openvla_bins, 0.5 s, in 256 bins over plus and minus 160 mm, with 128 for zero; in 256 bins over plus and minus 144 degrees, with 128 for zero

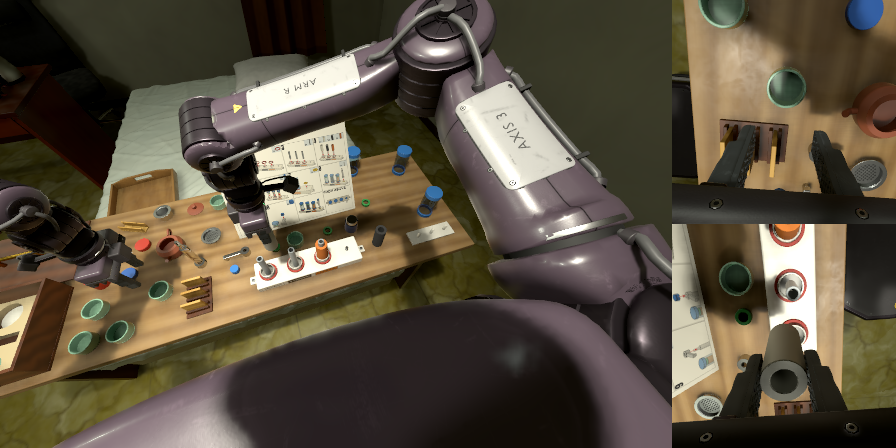R -169 19 556, 0 54 84, 32 80 -51, 34. L -496 122 577, 0 54 84, -31 -80 52, 47. Base. Camera 1484, 0 -54 -84

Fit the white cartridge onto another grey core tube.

104 148 122 128 128 128 64 128 128 128 128 128 128 110 128 128 128
